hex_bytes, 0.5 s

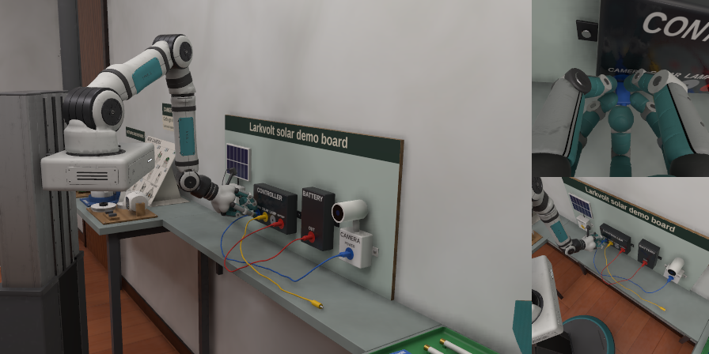R -49 458 1720, 80 51 33, -1 55 -83, 24, tips 0 -20 146, 19 -6 147, 11 15 149, 13 -17 93, -10 -4 146. Base. Camera 567, 0 19 98, 100 -1 0

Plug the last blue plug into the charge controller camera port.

8047F680F8088117FEF26800800800800800800800800800800800800800800800800800800
